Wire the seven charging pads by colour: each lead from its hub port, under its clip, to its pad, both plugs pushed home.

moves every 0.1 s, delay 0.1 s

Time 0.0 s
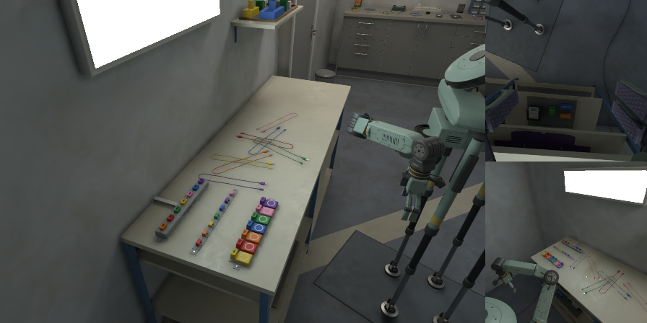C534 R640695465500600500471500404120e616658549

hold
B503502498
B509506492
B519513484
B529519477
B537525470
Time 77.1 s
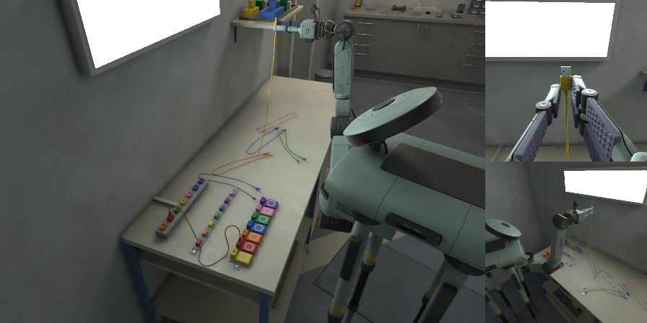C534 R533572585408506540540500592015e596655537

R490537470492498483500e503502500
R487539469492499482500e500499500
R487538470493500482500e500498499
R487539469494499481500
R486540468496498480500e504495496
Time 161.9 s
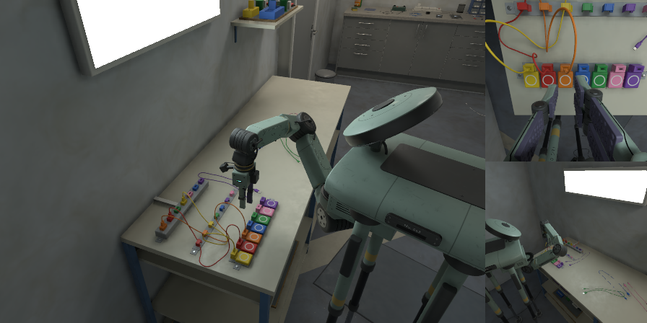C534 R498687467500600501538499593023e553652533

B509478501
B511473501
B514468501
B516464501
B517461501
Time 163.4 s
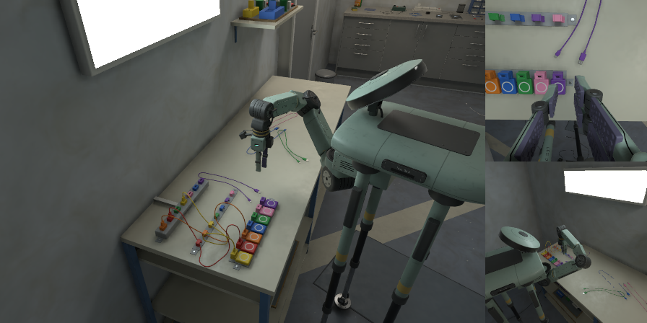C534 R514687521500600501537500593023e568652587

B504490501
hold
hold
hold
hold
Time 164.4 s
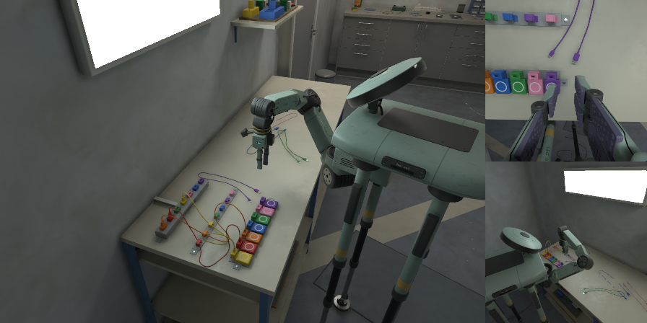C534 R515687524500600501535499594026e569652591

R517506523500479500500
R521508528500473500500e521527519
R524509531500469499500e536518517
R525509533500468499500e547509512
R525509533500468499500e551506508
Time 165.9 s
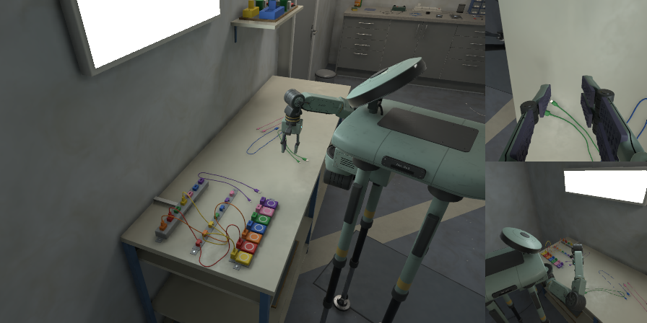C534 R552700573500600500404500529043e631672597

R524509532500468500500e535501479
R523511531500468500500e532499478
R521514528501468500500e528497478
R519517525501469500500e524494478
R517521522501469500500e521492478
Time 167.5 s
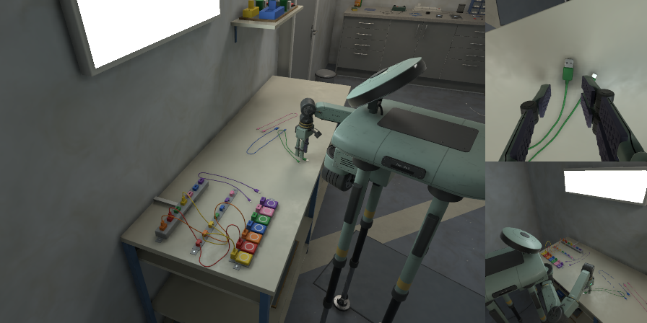C534 R571723598499600500435500424043e658681580

R503514496501507500500
R501512498
R500507499
hold
R500501500499500500488
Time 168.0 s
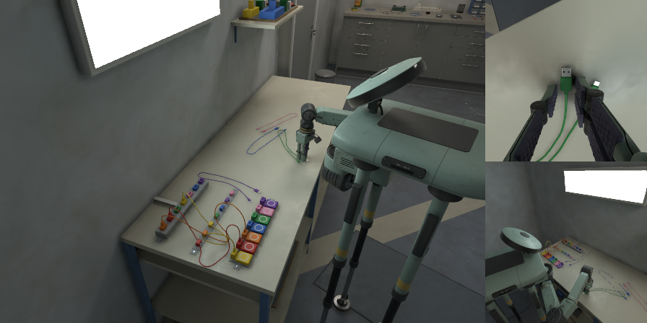C534 R573728597500600501429501430025e660683579

hold
hold
R500500500
hold
hold
R498488499501500500497
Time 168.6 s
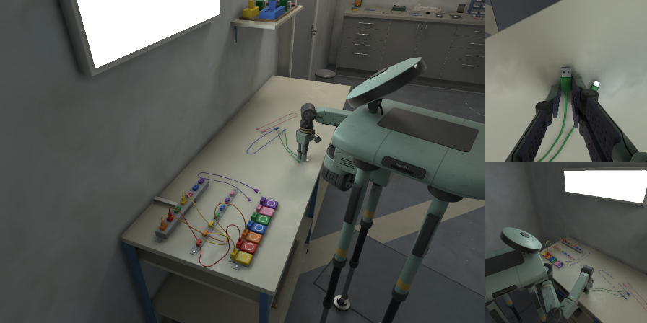C534 R573728597500600500429500430015e660683579

R496475498
R495466497500501500500e494466495
R494462497500502501500e495461491
R493460498501504502500e495469492
R491457500502507504500e495477494
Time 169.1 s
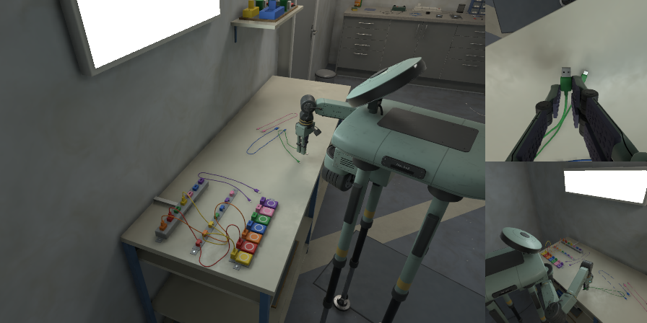C534 R571715596500600501428500431015e658671577

R488453502503512507500
R485448503504516510500e495484496
R483446505504520513500e496487497
R483449506504521514500e495492500
R483449507503522515500e493498506
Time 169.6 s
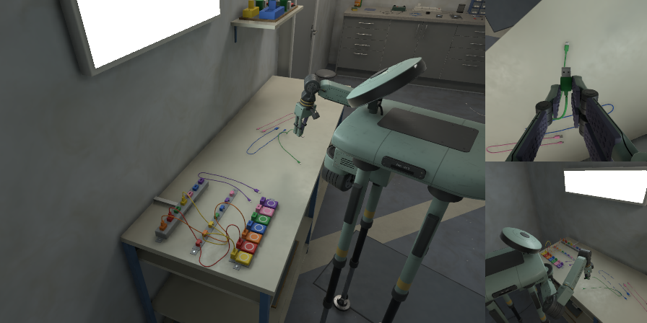C534 R564689597486599509414492450015e655661575

R483449507502522516500e492496506
R483450507501522517500e489496508
R483450506500522517500e488497509
R484450506499521518500e486498511
R485451505498520518500e484500514
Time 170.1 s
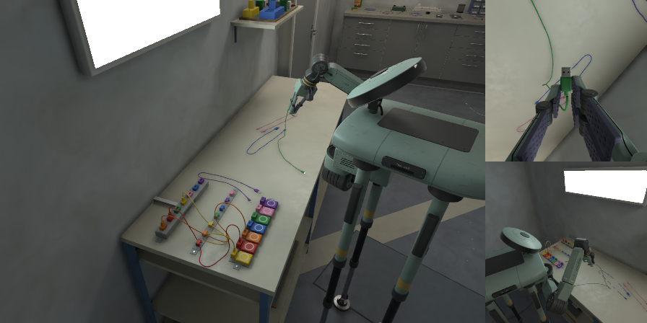C534 R555661600464591522407466487015e650658578

R485452502497520519500e484500513
R486454500495520520500e485499511
R488457497494518521500e485501512
R489458495492518521500e486500510
R490460494491517521500e487498507
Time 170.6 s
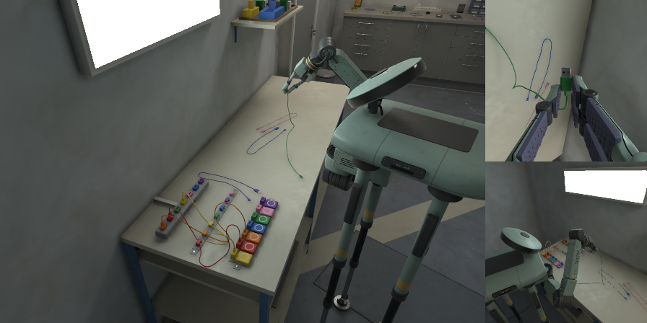C534 R547636600444577532425437521015e641657584

R491461492490516521500e488498506
R491463490489515522500e488499507
R492464489488514522500e489498506
R493465487487513522500e490498505
R494465486486512523500e491497503
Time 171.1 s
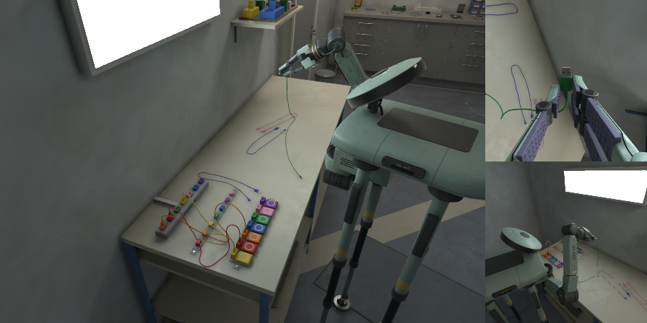C534 R543615595428558537464423552015e634655587

R494465486485511523500e491496502
R494466486484509522500e489496503
R494465485484508523500e488496504
R494465486484507523500e488495503
R494466486483506522500e488494501
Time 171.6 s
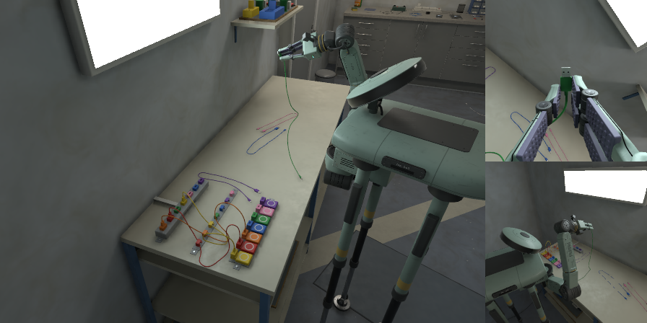C534 R539596587415536539507436576015e629652589

R494466486483505522500e481495504
R494465485482504523500e481495504
R494465486482503523500e488493501
R495467486483502522500
R495471487485501519500
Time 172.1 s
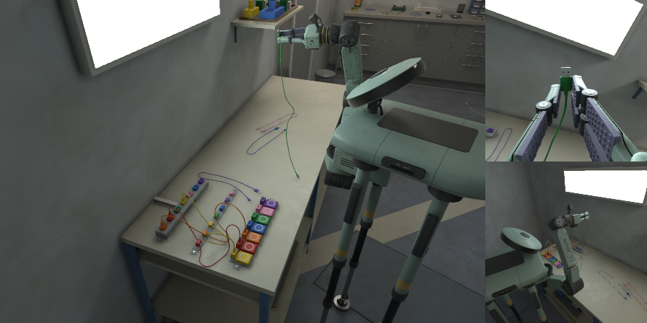C534 R536577580409512539534473590015e621649590

R496477490488500515500
R498484494492499510500
R499492497496499506500
hold
hold
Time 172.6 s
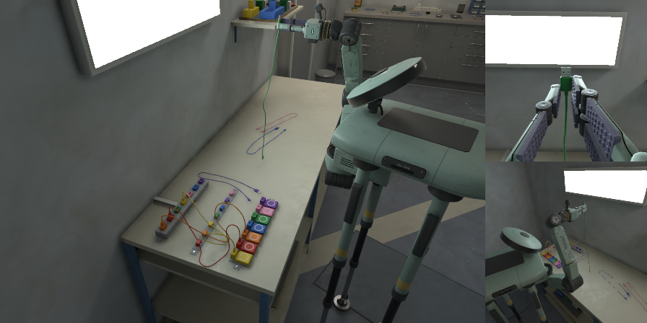C534 R535566575407498538538500593015e619646588

hold
hold
hold
hold
hold
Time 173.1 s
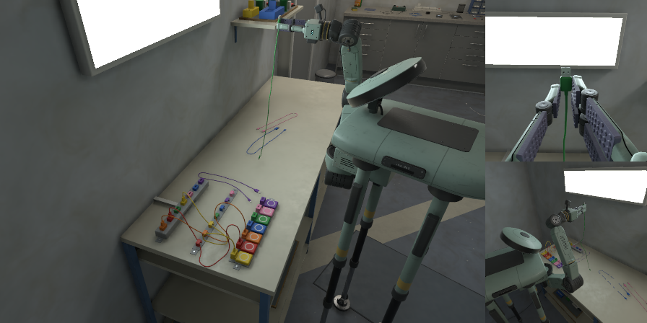C534 R534566575407497538538499593015e619646589

hold
R497509493499500499500
R493519485499500498500
R488531475498501496500
R484540469498501494500e499500500
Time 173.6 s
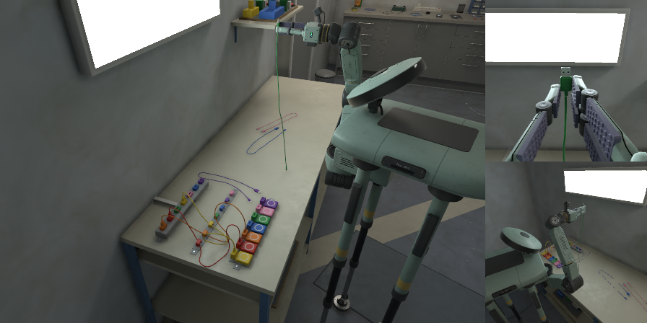C534 R533570572407499538538500593015e619647589

R483544465498500493500e496499500
R482545465497499493500e492497500
R482546464497499491500e479495503
R482545465497498489500e476492501
R481546465497497486500e480487495
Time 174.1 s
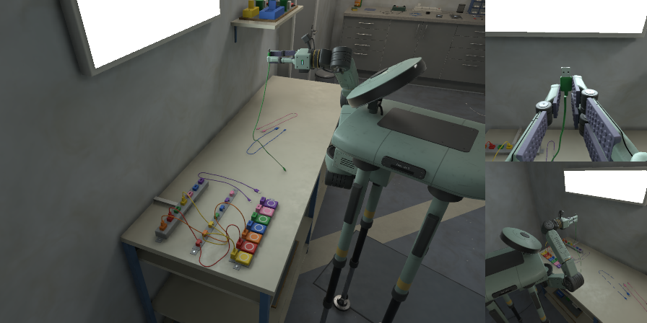C534 R524593554408511538538499593015e616646589

R481545466496497483500e483484492
R482542467496495482500e470487495
R483539471497494481500e451494501
R485535475497493481500e445499503
R486532476496492482500e451501500
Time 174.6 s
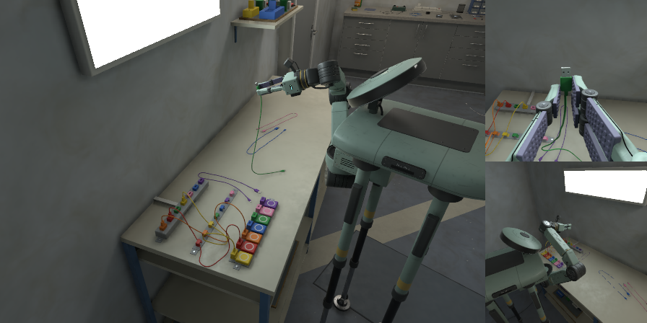C534 R515616536413540530530494595015e600640588

R487529478496492483500e461501498
R486529478496492483500e467501496
R486528479496491484500e473501495
R486529478496491483500e475502495
R484530478496491483500e474502495
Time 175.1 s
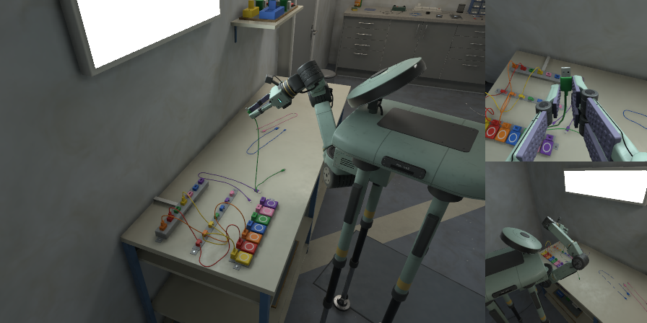C534 R507633524428567514514494599015e579641586

R482532477496491483500e472503494
R479535477495491483500e469505493
R476538476496491483500e457513492
R473539476497492483500e448518487
R470540476498494483500e452516482
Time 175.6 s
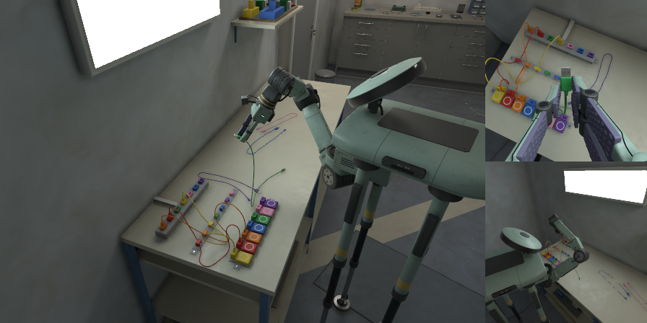C534 R497651512452588498496500600015e561643582

R467542476500496483500e457510477
R465542477502497484500e460508473
R464540479502499485500e460510469
R462539479502500485500
R462537479501503486500
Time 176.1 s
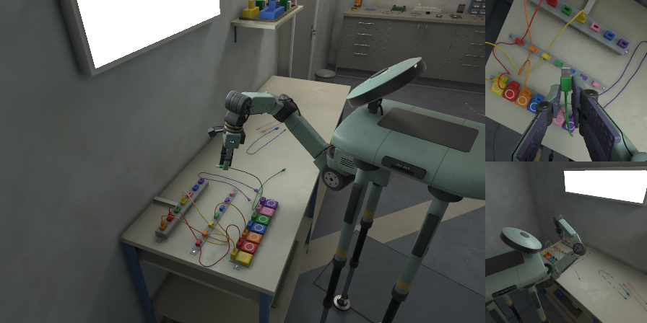C534 R479673499482598497489502599015e537650569

R463536479501505488500
R465532480500508490500
R465529480499511492500
R463527480499515493500
R463527481499518493500
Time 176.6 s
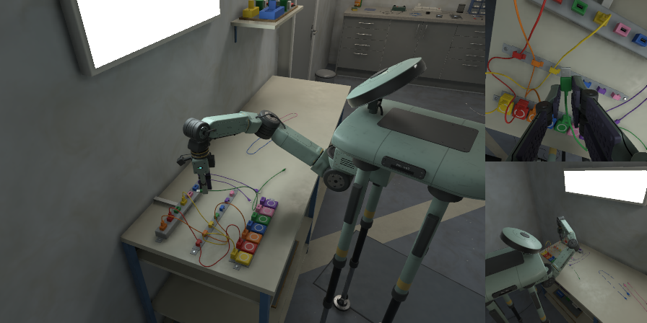C534 R460692488506600498501502600015e519658548

R468529488499518493500
R473532496499517494500
R478533505499515495500
R483532512500514495500
R491522518500508497500
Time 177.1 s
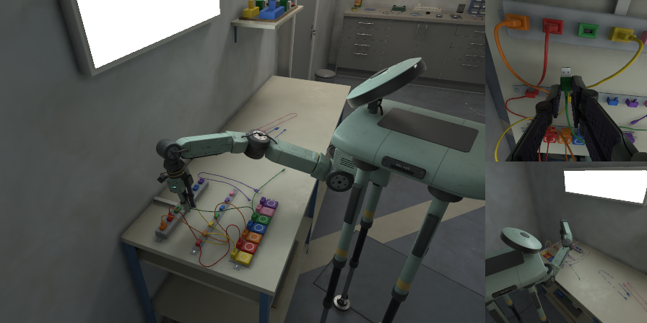C534 R444709483519598493531501595015e510670529

R497512520500503500500
R500504514500501501500
hold
hold
R500500500
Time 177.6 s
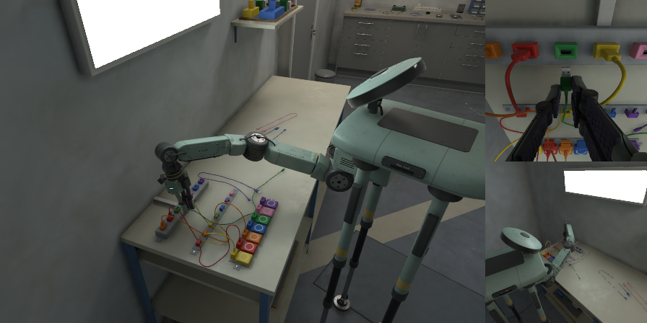C534 R442715490520597491538500592015e509673533

hold
hold
hold
hold
hold
